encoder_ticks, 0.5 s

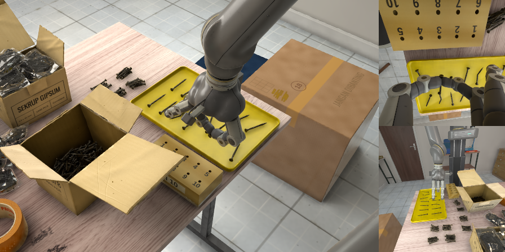R joints 42 70 30 101 105 -32 -132, 579 -166 794, 11 -7 -99, 98 15 10, 0, tips 0 -12 157, 30 108 170, 0 8 159, -30 105 171. Torso joints 912. Camera 107 292 1487, 54 -44 -72, -61 -79 4
2522,2840,2386,3195,3244,1681,543,0,0,-12,157,30,108,170,0,8,159,-30,105,171,912

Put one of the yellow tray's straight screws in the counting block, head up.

2548,2814,2396,3229,3220,1729,570,0,0,-10,156,30,103,173,0,4,157,-30,98,175,912
